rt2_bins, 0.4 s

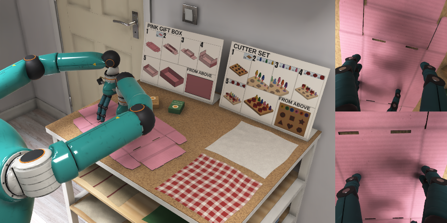R 585 -53 17, -1 0 -100, -99 13 1, 126, tips 0 -77 145, 12 74 146, -12 72 147. L 629 71 56, -1 2 -100, 100 0 -1, 126, tips 0 75 145, 12 -74 147, -12 -74 146. Base. Camera -267 -972 897, 65 54 -53, 64 -77 0

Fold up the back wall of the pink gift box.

0 112 129 128 128 129 133 17 128 129 129 128 128 128 128 129 127 128 128 128 128 128 128 0 128 128 128 128 128 128 128 128 128 128 128 128
